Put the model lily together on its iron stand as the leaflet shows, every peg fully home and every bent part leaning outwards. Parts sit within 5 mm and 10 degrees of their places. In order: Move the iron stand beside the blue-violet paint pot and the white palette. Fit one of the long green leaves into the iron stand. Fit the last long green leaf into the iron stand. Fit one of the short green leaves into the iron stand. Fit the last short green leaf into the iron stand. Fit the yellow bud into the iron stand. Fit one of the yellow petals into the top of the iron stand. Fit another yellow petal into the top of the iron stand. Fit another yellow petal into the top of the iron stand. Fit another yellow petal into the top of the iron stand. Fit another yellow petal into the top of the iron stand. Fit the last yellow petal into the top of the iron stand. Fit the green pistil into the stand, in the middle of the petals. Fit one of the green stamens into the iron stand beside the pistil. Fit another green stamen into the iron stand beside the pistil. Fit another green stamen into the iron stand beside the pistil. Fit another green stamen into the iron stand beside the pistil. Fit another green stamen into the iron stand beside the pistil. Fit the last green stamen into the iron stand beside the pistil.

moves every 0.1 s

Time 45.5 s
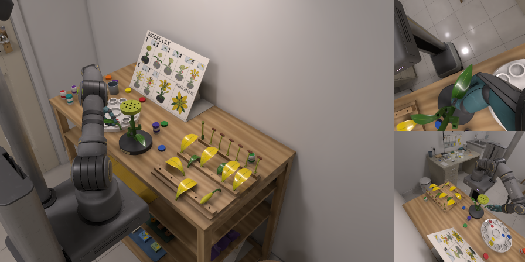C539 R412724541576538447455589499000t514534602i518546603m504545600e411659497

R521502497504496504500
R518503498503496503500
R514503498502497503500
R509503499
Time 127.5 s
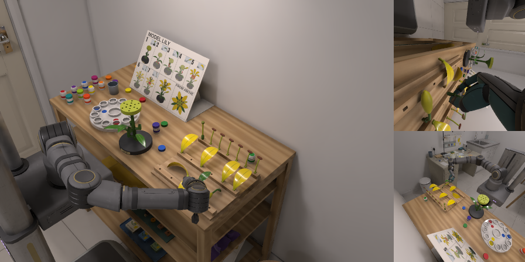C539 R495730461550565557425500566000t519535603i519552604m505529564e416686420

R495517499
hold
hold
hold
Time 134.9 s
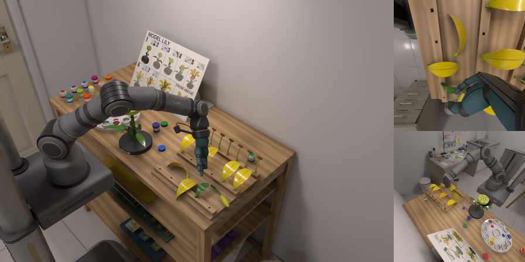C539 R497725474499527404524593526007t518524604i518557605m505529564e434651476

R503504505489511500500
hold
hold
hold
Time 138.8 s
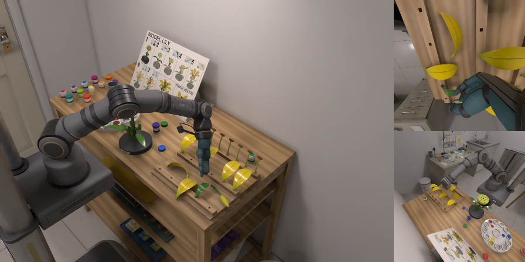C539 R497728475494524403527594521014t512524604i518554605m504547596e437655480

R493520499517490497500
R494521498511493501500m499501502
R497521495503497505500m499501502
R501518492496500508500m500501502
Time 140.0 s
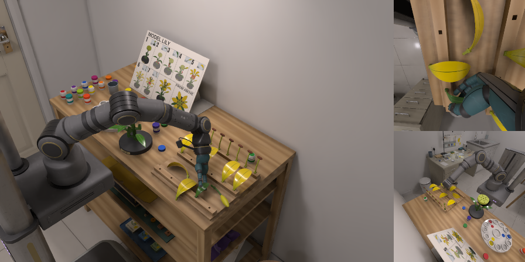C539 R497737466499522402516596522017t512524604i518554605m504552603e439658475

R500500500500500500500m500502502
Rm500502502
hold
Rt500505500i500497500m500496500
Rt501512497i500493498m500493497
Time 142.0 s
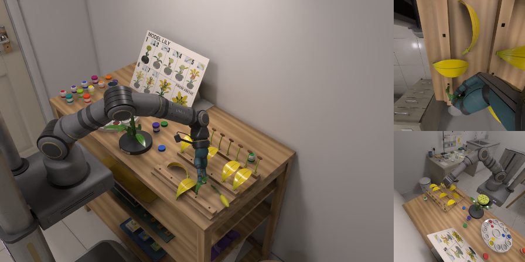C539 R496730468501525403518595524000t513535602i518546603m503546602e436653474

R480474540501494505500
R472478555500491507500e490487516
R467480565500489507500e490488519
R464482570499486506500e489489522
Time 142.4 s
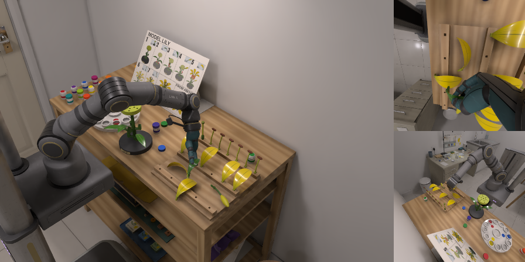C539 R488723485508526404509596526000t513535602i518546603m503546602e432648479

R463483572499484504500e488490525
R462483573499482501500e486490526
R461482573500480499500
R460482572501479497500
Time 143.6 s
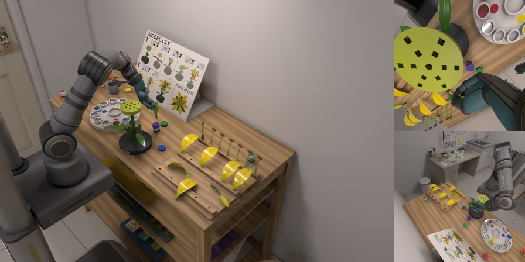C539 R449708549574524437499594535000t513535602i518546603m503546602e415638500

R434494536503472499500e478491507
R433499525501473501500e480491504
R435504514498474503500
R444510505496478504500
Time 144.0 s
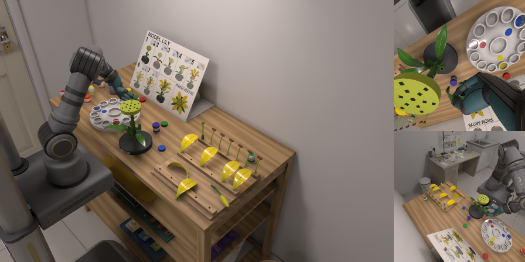C539 R428708558589525462488594533000t513535602i518546603m503546602e408635502

R455513498495482504500
R471511496496489503500
R485506497
R495502498499498501500
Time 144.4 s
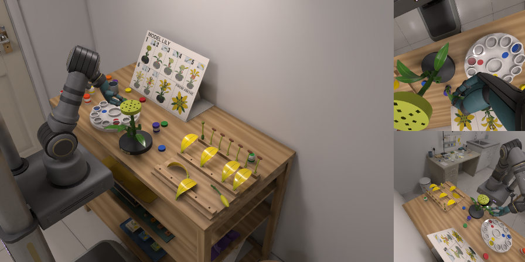C539 R419711558592526472481594528000t513535602i518546603m503546602e406635502

hold
hold
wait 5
R505501493499501501500
R509502486498502502500
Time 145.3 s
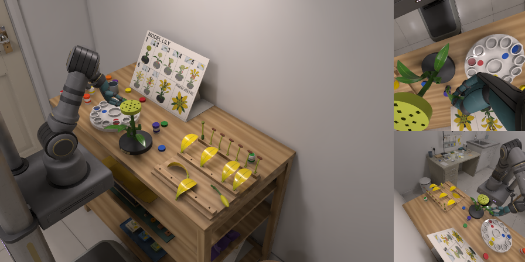C539 R419711557592527472481594527000t513535602i518546603m503546602e406634502

R511502482497503502500
R510503482497504503500
R508503485497504502500
R507504488498503502500
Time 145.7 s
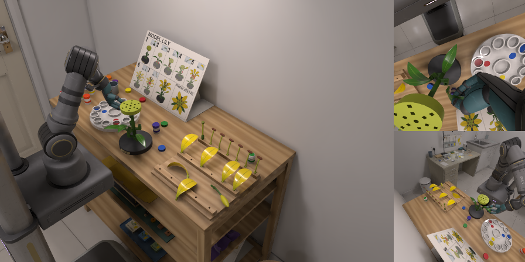C539 R422712552590528468479595525000t513535602i518546603m503546602e406633499

R505503492
hold
hold
hold
R501501500499500501500
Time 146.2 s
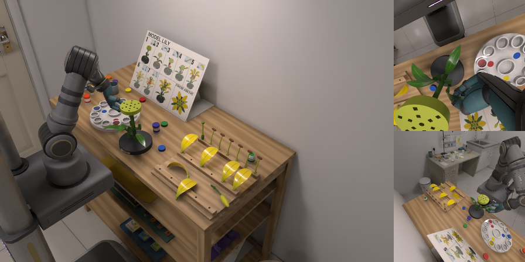C539 R423713550590529466479595524000t513535602i518546603m503546602e406633498

R500501500
R500503500
R500504500
R501505500
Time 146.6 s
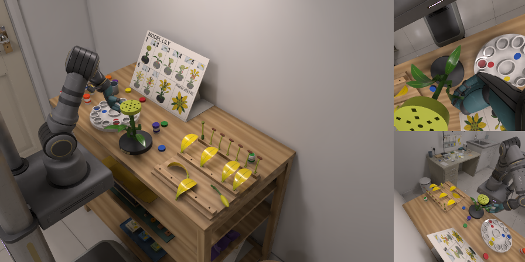C539 R423714550590529466478595524000t513535602i518546603m503546602e406633499

R501505500
hold
hold
hold
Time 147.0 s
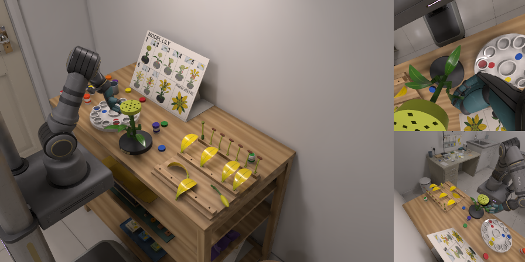C539 R423715550590529466478595524000t513535602i518546603m503546602e407634499

hold
R501502499
R501504499
R501506499
R501506500
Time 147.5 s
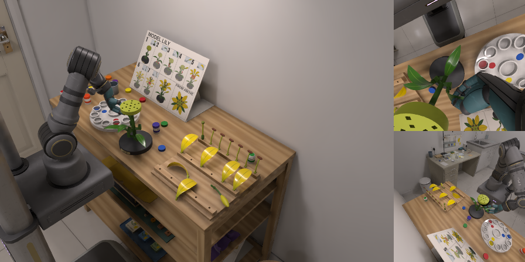C539 R423716550590529466478595524000t513535602i518546603m503546602e407634500

R500506500
R500506500
hold
R501503500
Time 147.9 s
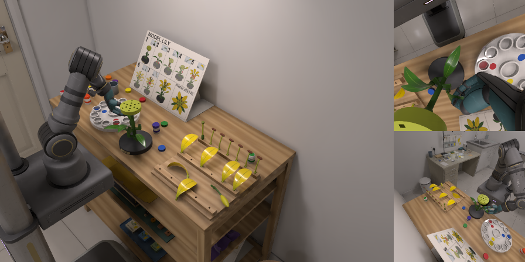C539 R423718550590529466478595524000t513535602i518546603m503546602e408635501

hold
hold
R501500499
hold
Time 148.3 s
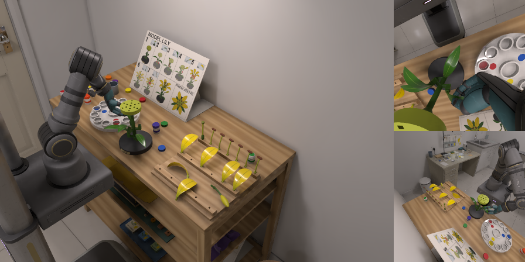C539 R423718550590529466478595524000t513535602i518546603m503546601e408635501

Rt501495500i500503500m500504500
Rt502495500i499503500
Rt502495500i499503500
Rt500494500i499503500m500504500
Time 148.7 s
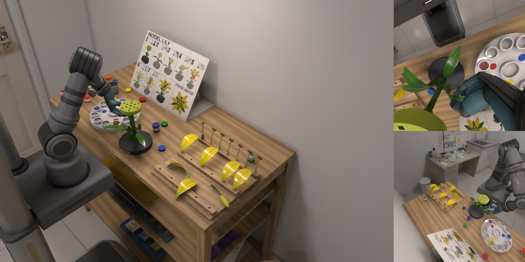C539 R423718550589529466478595524007t515530602i517549603m503550601e408635501

Rt499495501i500504500m500506502
Rt498498501i501505501m500504502
Rt499500501m500501501
Rt499500501i501501501m500500501
Rt499498501
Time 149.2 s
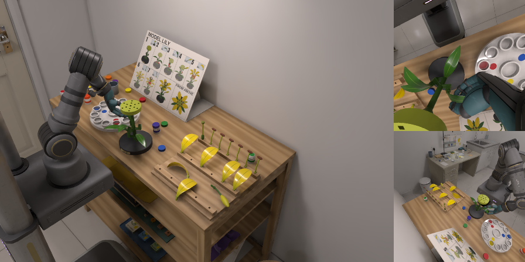C539 R423718550590529466478595524016t513525604i518553605m503554604e408635501

Ri500500501m500500501
Ri500501501m500500502
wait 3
R492499495e500499498
R483498491
R476494487
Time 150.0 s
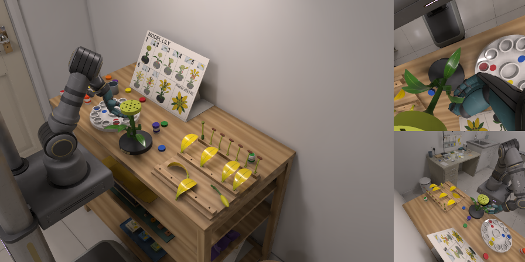C539 R421718549590529466478595524018t513524604i518555605m503554606e408635501

R474486486
R478471487
R485454489499501501500
R492439489496503503500e468478464
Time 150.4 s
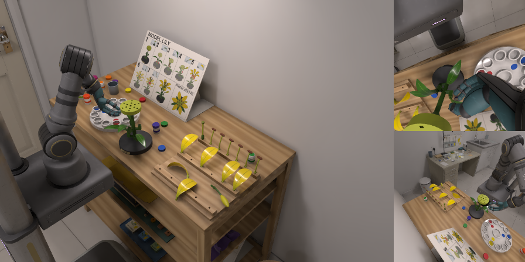C539 R413711545590529467478595524018t513524604i518555605m503554606e401630495

R497430488494505505500e464481463
R500430486491507507500e466486469
R502435482488508509500e477491477
R504445479486508512500
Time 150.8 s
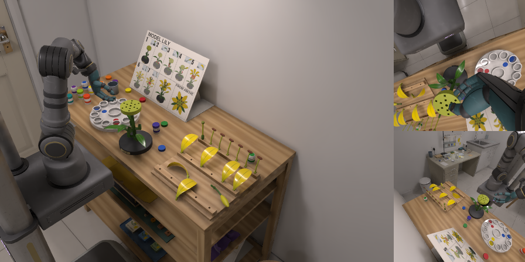C539 R412690541585532459473595518018t512524604i518555605m503554606e391625485

R506456476484507515500
R509470475484504517500
R511483477485502517500
R509492483490501513500
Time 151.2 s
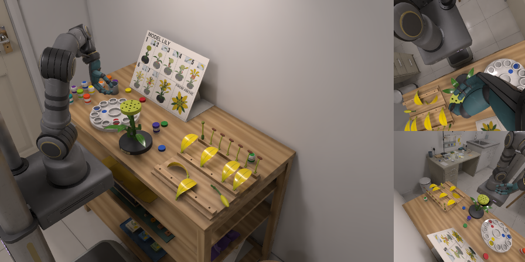C539 R414679534577539449458590505018t512524604i518555605m503554606e396625482

hold
R503499496
hold
R501500499499500500500
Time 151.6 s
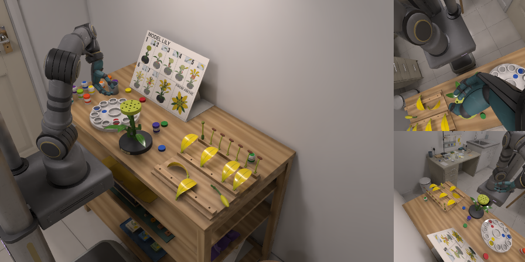C539 R415678531574541447452588501018t512524604i518555605m503554606e398625481

hold
hold
hold
B500494500
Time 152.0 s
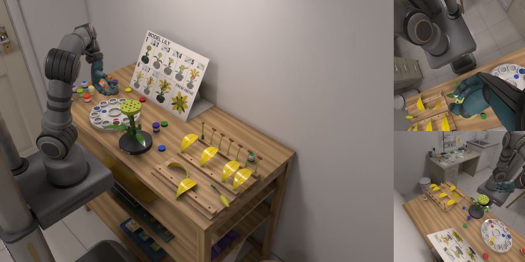C539 R415678531574541447452588501018t512524604i518555605m503554606e398625481

B500482500
B500469500
B500458500
B500448499
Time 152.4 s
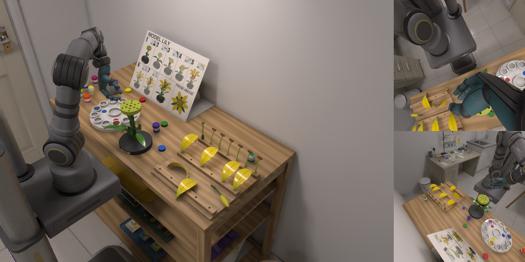C539 R425678521574541447452588500018t512524604i518555605m503554606e406625473

B499441499
B499436499
B500434500
B500434500
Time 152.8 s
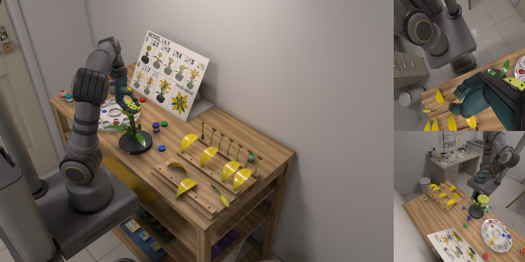C539 R443678501574541447452588501018t512524604i518555605m503554606e424625454

B500437500
B499443499
B499452499
B500462500
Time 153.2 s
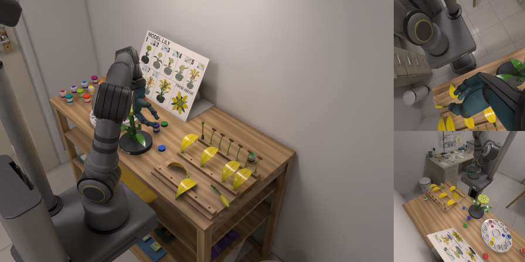C539 R459678485574541447452588501018t512524604i518555605m503554606e440625437

B500474500
R500500502 B500487500
hold
hold
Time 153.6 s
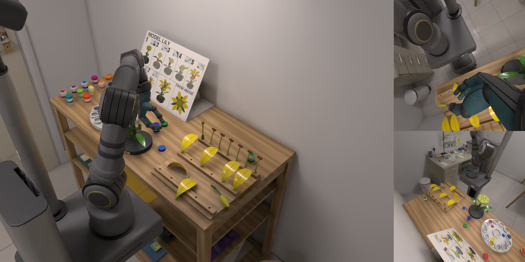C539 R463678481574541447452588501018t512524604i518555605m503554606e445625432

hold
hold
R510510492497497507500
R518522485493495515500
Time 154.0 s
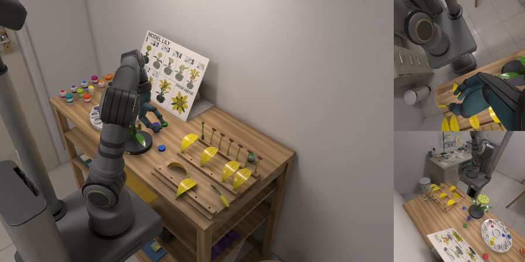C539 R463680481574542447450586499018t512524604i518555605m503554606e446626432

R528537478491491524500
R534548475490488529500
R540556474493485533500
R544559474496484535500
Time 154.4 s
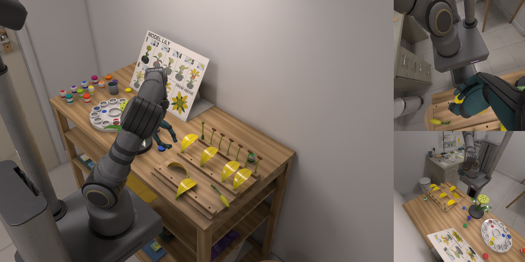C539 R474695473564559451427566484018t512524604i518555605m503554606e459631428

R550557474502485537500
R554553474506485538500
R558546475512487537500
R560539475516488536500
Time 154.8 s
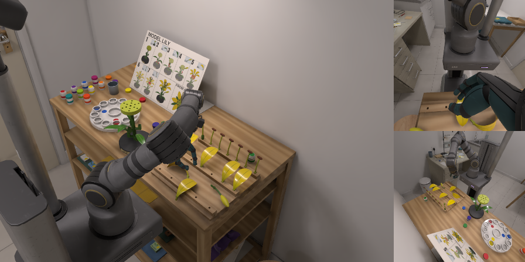C539 R490712466542584465410534474018t512524604i518555605m503554606e475643420

R562531476520490535500
R562526476523491533500e524543475
R560525477525492531500e521543483
R557526479525492528500
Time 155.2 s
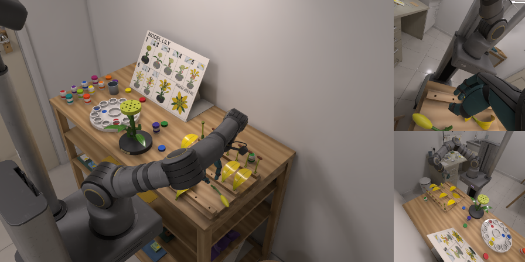C539 R507721459510599490405507471018t512524604i518555605m503554606e484658411

R549530482523493523500
R540532486519494518500
R526525491513496511500
hold
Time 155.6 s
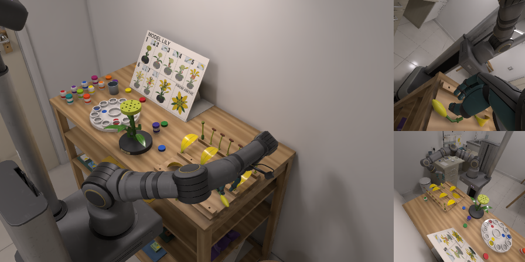C539 R519730455490599510406495465018t512524604i518555605m503554606e489671411

hold
hold
hold
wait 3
R499500501
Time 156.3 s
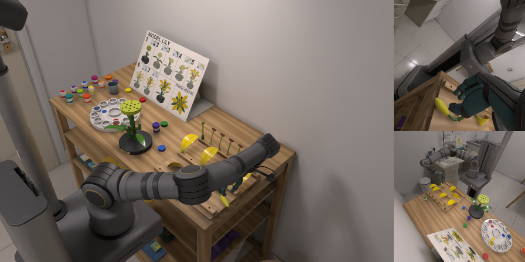C539 R519731455490599512407495465018t512524604i518555605m503554606e490672411

hold
hold
hold
R498509501501500499500t500497501i500503500m500503500
R497518503503499498500t500493501i500507500m500508500
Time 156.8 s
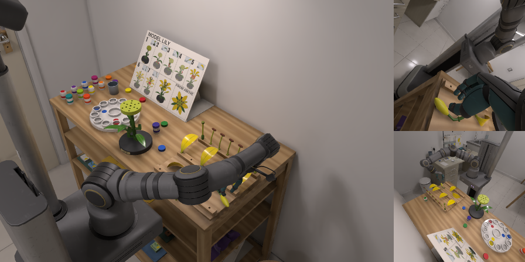C539 R519731455490599512407495465019t512524604i518555605m503555606e490672411

R497525503t500493500
R498527503502499498500
R498524503
R498521503
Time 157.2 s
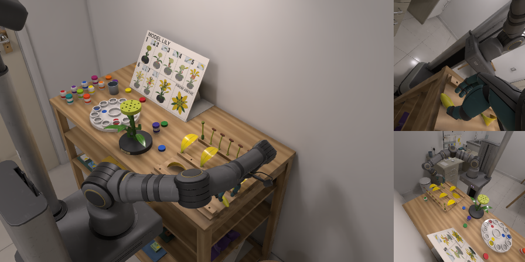C539 R518739456492599514407498464032t512517604i518561605m503562606e490675410

R498517503
R499514502
R499509502
R500505501
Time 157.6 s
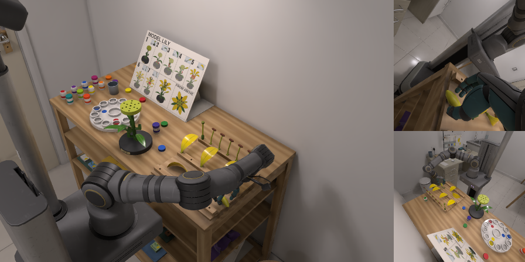C539 R518744457492599514407498464032t512517604i518562605m503562606e491677410

hold
hold
hold
Rt500505500i500497500m500496499
Rt498504501i501497501m500497501
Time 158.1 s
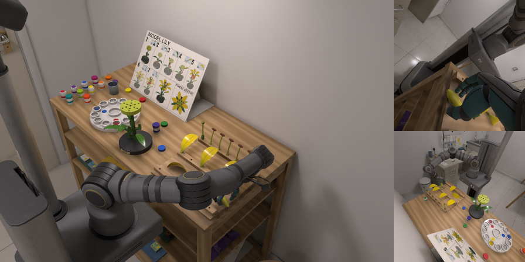C539 R518745457492599514407498464031t512518604i518561605m503561606e491677410

Rt499504501
Rt499505500i501497500m500497500
Rt501506499i500497500m500496499
Rt501507499i500497500m500496499
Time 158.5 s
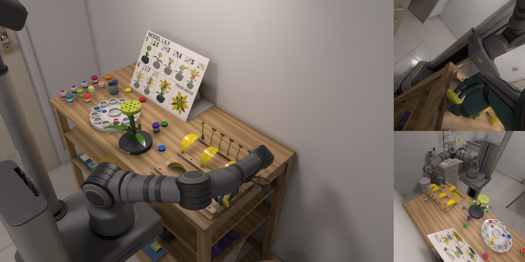C539 R518745457492599514407498464021t511524605i519557606m503557606e491677410

Rt501506500i500497500m500496500
Rt501505500i500496500m500496500
Rt501506499
Rt501508498m500496498
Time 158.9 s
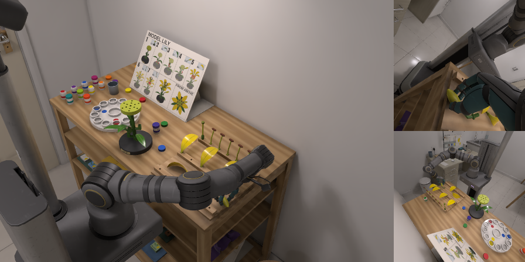C539 R518744457492599514407498464016t512527605i519556607m503554606e491677410

hold
Ri499496499m501496499
hold
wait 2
R500491500
